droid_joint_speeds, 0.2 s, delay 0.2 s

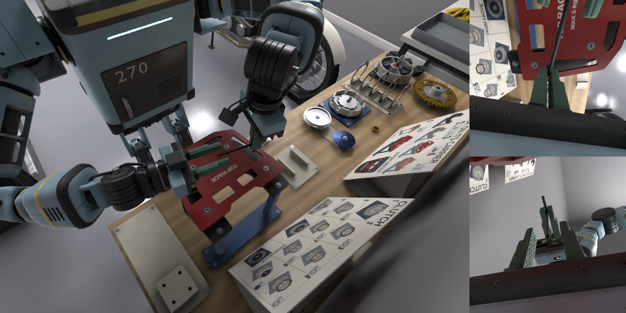R joints 60 44 -57 112 -56 22 -58, 465 -26 318, 26 97 1, -97 26 0, 35. L joints 114 18 -90 83 102 -95 -40, 489 61 321, 0 -1 -100, -96 27 -1, 4. Torso joints 504. Base. Camera 717 -216 771, -42 39 -82, 63 77 5

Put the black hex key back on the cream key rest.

[0.08, 0.03, -0.07, 0.02, -0.03, -0.03, 0.10, 1.00, 0.00, 0.01, 0.00, 0.00, 0.00, 0.00, 0.00, 1.00, 0.000, 0.000, 0.000, 0.00]
